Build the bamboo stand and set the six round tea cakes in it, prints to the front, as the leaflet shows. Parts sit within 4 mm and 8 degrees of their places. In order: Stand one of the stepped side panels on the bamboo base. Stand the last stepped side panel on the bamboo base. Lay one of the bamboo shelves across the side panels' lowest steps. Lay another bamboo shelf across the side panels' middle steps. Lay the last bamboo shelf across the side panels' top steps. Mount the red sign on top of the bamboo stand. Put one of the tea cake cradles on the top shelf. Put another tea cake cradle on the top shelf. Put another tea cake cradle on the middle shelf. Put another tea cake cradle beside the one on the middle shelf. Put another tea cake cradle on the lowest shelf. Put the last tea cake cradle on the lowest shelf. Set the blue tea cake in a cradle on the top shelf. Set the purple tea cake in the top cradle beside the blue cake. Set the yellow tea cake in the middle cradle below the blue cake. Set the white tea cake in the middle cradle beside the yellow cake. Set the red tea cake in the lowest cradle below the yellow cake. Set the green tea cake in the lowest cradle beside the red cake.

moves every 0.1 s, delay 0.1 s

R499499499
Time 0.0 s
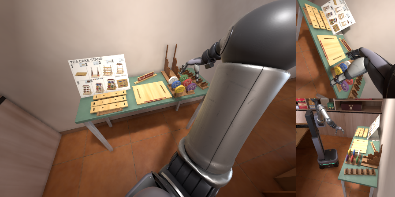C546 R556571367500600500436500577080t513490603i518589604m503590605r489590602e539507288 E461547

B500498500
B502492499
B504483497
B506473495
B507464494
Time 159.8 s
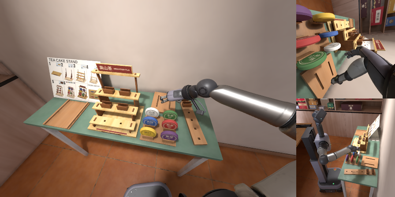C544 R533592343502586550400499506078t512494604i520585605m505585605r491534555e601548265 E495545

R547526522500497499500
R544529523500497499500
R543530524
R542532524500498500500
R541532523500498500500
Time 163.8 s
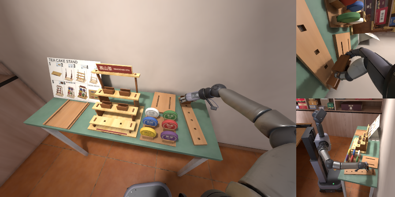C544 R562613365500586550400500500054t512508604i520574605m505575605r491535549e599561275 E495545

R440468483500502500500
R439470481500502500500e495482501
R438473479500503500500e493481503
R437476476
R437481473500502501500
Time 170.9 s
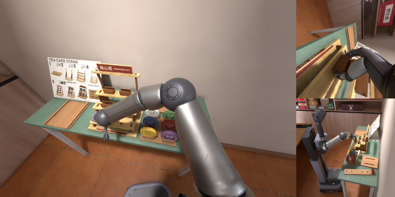C544 R437617330508586551401500515054t512508604i519574605m505574605r491537547e520539299 E495545

Rt500499500i500501500m500501500
R500500500t500498500i500502500m500502500
R500499500t501497500i500503500m500503500
R500495499t501495499i500505500m500505500r500500501
R500484493t501486499i500511499m500512500r500499504
R503473485t500489500i500508500m500509500r500498505
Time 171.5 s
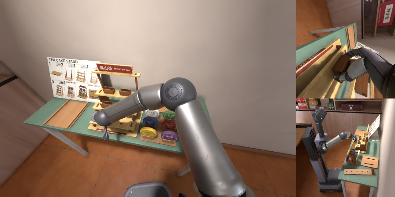C544 R437615329508586550401500515071t513499604i519582605m505582605r491536548e520538298 E495545

R518469481500499500500t500494500i500503500m500503500r500498506
R536471480t500500501i500498501m500498500
R552476481500498500500r500499503
R561479483e561478490
R564482486499498499500t500501500e566483488
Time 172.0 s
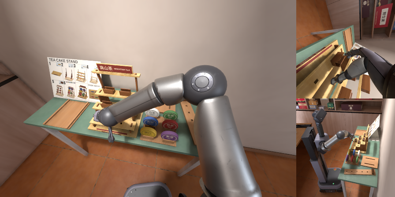C544 R449605323506586551401500513079t513493604i519585606m505585605r491534555e531529295 E495545

R566485491499498499500e568487483
R567488497499498499500e568490478
R568490502500498499500
R568493508500498500500
R566495513499498500500
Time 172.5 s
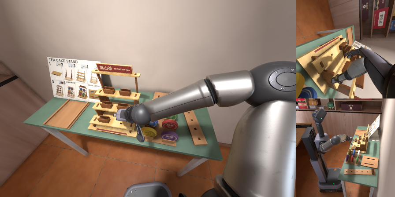C544 R480599321505586551400500510078t513494604i519585606m505585605r491534555e564523285 E495545

R565498518499498500500
R564498522500498499500e543503466
R563499525500498499500e548520472
R562500526500498499500e554539478
R561503528
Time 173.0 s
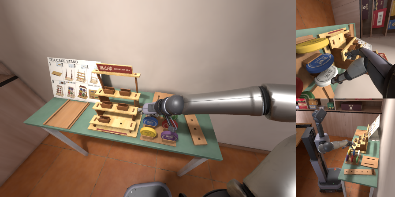C544 R505598329504586551400500508078t513494604i519584606m505585605r491534555e581525274 E495545

R560506528499497499500
R555508529
R550509529500497499500
R546510531
R544511532500498500500
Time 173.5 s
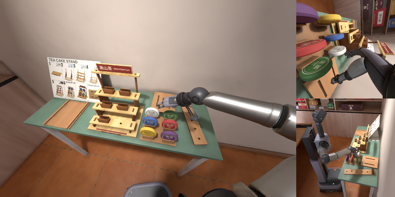C544 R530601343502587550400500504078t513494604i519584606m505585605r491534555e600548268 E495545

R542513534500498500500
R541514535
R539515536501498499500
R539515536
R539515535501498499500
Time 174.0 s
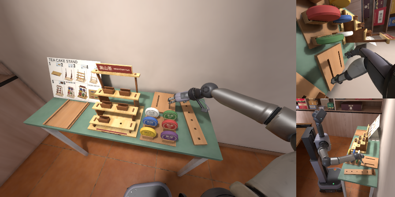C544 R548607358501587550400500501078t513494604i519584606m505585605r491534555e599554272 E495545

R539515535
R539516535500498500500
R538515535
R534514532
R528511526501499500500
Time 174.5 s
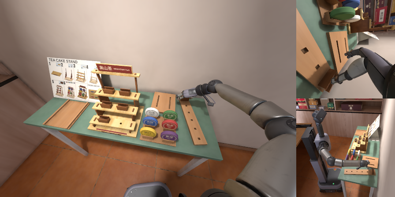C544 R563614372499587549400500499078t513494604i519584606m505585605r491534555e595558280 E495545

R518507517
hold
hold
hold
hold
hold
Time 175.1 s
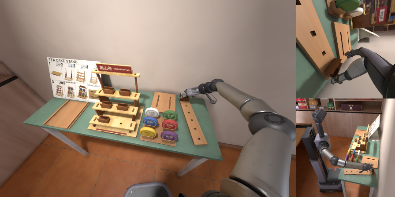C544 R569616377499587550400500498078t513494604i519584606m505585605r491534555e590562287 E495545

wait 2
Re502506500
Re503509499
R500499499e504513498
R500501501t500505500i500497500m500496500e502514500
R500513507t500506500i500496500m500495500e494516509
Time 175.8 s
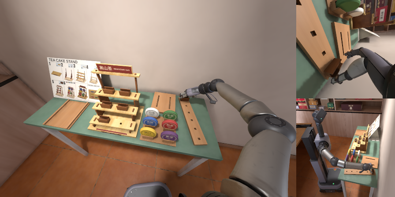C544 R569616378499587550400500498076t513495604i519583606m505584605r491534555e591565286 E495545

R499525513t500505500m500495500e486519517
R499528515t500505500i501497500m500495500
R499521511t500506500i501497500m500495500
R499510505t500506500i500497500m500495500
R499503501t500505500i500497500m500495500
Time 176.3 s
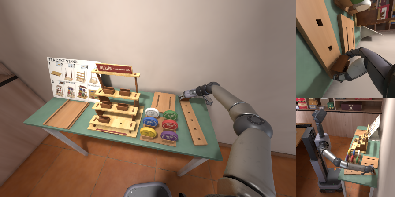C544 R569625382499587550400500498061t513504604i520578606m505576605r491534555e586571291 E495545

Rt500502500i500497500m500499500
Rt500500501i500497500
Ri500497500
Ri500497500
Rt500507500i500499500m500496500
Rt501523498i499492500m500489499r500501498
Rt503536493i499484499m500483497r500500497
R499496499t503538491i499481499m500481496
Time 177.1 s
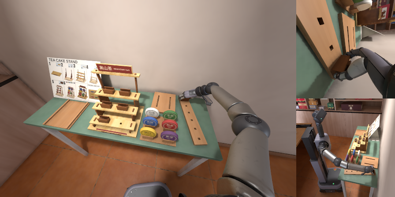C544 R569626382499587550400500499054t513507605i520574606m505574605r491534553e585571292 E495545

R499485499t503538490i499480498m499479495r500500498
R497472498m499479495r500500498
R487463493500501499500r500500498
R475460487r500500498
R463460480500502500500
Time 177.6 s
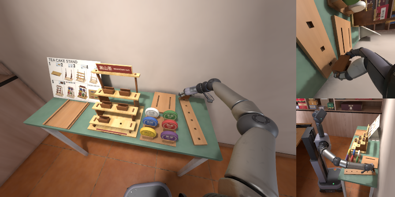C544 R567617381500587550400500499054t513508605i520574606m505574605r491534551e587568290 E495545

R455459476500502500500i498480498r500501498
R450459473500503500500
R447460471
R446464469500503500500t502537490r500501499e507482486
R446469466
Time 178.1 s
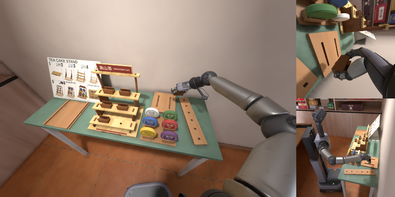C544 R548600371502586550400501502054t513508605i520574606m505574605r491535548e593557282 E495545

R446475463499503501500
R445480460
R445486457500503501500
R445491455500503500500
R446496453
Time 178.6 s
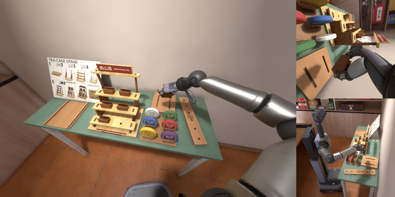C544 R526591355504587550400500506054t513508605i520574606m505574605r491536548e594550278 E495545

R447498453499502500500
R447500453499502500500e483473503
R446501454500503501500e477471506
R443503457500503501500e468469511
R441506461500503501500e458468516
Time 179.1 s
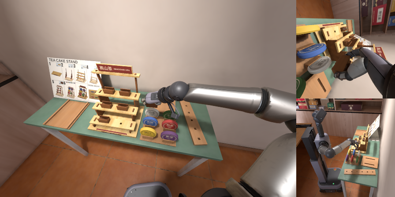C544 R503591336506586550401501510054t513508605i520574606m505574605r491536548e588538278 E495545

R438512469499503501500e449473523
R437517477499503500500e442482530
R436523488499503500500e438495535
R437527496500503501500
R441530501
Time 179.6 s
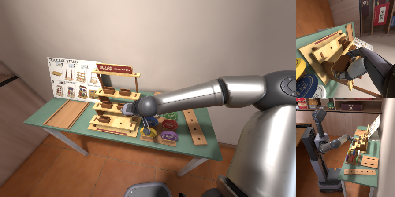C544 R475599325508587549401501515054t513508605i520574606m505574605r491536548e562529291 E495545

R449531502500502501500
R465532502
R480532501500501501500
R493523500
hold
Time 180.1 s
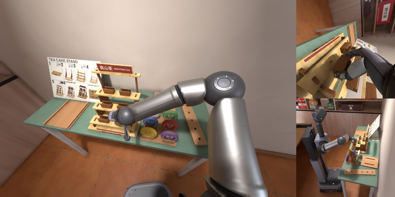C544 R461611326509587549401501517054t513508605i520574606m505574605r491536548e547535299 E495545

R500503499
Rt501537490i499480498r500501499
hold
hold
hold
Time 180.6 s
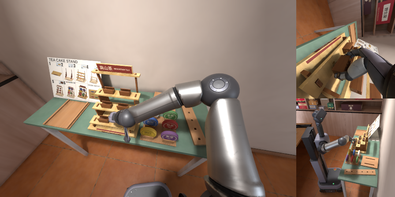C544 R461613326508587549401500516054t511508605i520574606m505574605r491537547e546537300 E495545

R500501500
R500503499
R500506499
R500507499
R500507499
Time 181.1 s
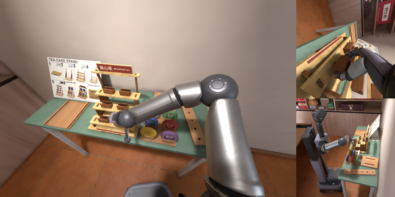C544 R461614326508587549401500516054t511508605i520574606m505574605r491537547e546538301 E495545

R500507499
R500508499t505537490
R500509500
R500509500
R500500501
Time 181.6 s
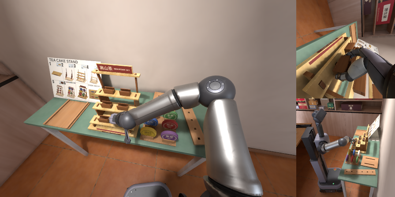C544 R461615326507586550401499516053t508507604i519573605m505573605r491537547e545540302 E495545

Rt508538490m500480496
hold
hold
R500501500500500500500
hold
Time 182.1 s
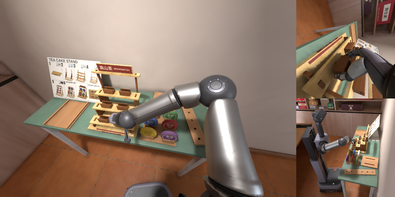C544 R461615326508587549401500516054t511507604i519573605m505573605r491537547e545539302 E495545

hold
R500500499
R500499499
R500498500499500499500
R500499501498500500500
R500501501499500500500
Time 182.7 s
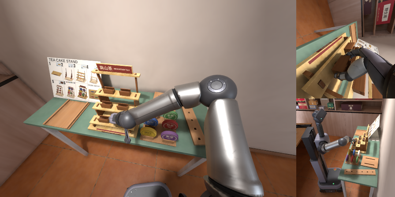C544 R461615326508587549401500516054t513507604i520573605m505573605r491537547e546539301 E495545

R500504500
R500506499
R500508499
R500510500
hold
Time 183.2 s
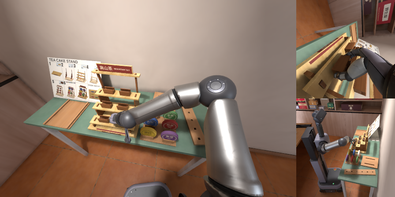C544 R461616326508587548401500516054t513507604i520573605m505573605r491537547e546540302 E495545

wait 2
Rt503531494i499485499m500484498
R500501500t501512499i500494500m500494499
Rt500499500i500501500m500501500
R500500500t500498500i500502500m500502500
R500499500t500497500i500503500m500503500
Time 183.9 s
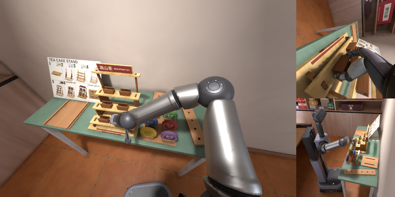C544 R461617326508587548401500516057t513505604i520575605m505575605r491537547e546540302 E495545

R500495499t500497500i500504500m500504500
R499486493t500489499i500510500m500510500r500498503
R497476486i500508500m500510500r500499504
R495469476t500493500m500505500r500499504
R494467469i500499500r500499505
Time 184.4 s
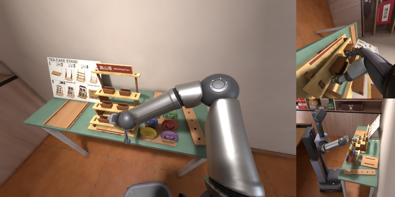C544 R461611322508587548401500516079t512493604i520585605m505586605r491535550e546535299 E495545

R494472467t500500501i500499500
R495478471r500499503
R496487480t500501500
Rt500501500r500500501
hold
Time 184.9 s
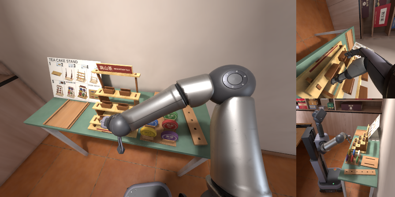C544 R459602312508587548401500516078t512494604i520584606m505585605r491534555e545529296 E495545

hold
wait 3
B500502498
B499509493
B499519486
B499529479
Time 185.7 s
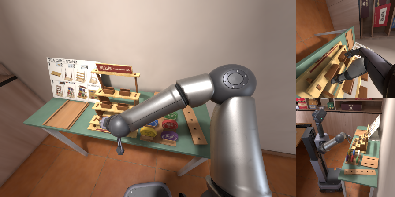C544 R459602312508587548401500516078t513494604i520584606m505585605r491534555e543529294 E495545

B499539472
B498547465
B498555459
B499560455
B499565451
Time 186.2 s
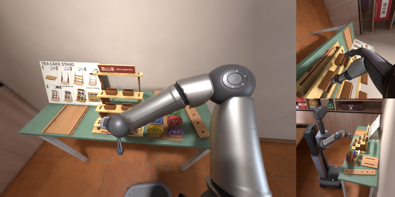C544 R459602312508587548401500516078t513494604i520584606m505585605r491534555e544529295 E495545

B499569448
B499571447
B499571447
B499570448
B499568449
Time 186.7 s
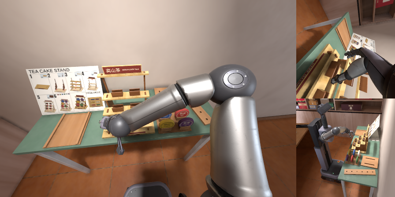C544 R459602312508587548401500516078t513494604i520584606m505585605r491534555e545529295 E495545

B499563452
B499558457
B499551462
B499543468
B498534474
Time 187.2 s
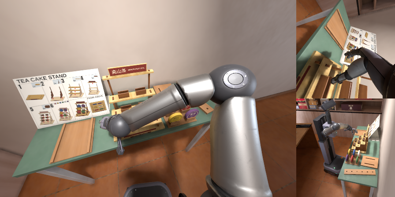C544 R459602312508587548401500516078t513494604i520584606m505585605r491534555e545529295 E495545

B498525481
B499515488
hold
hold
hold
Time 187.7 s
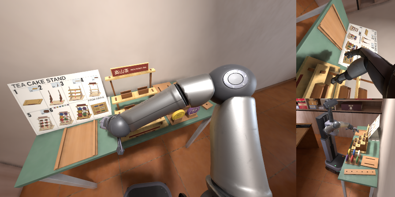C544 R459602312508587548401500516078t513494604i520584606m505585605r491534555e545529295 E495545

hold
hold
hold
hold
R514494506499505503500t500502500i500499500m500498500
